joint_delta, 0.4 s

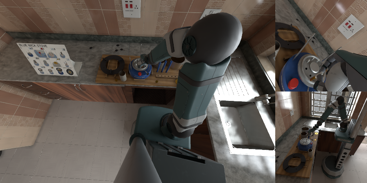R joints -27 21 126 -8 0, 502 243 210, 5 2 -100, 89 46 6, 0, tips 18 35 106, 19 54 108, 6 44 69. Torso joints 784. Base. Head 12 67. Camera -3 185 831, 38 8 -92, 20 -98 0

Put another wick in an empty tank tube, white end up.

R477609404483504500t500501499i500499499m500500500 B500500500
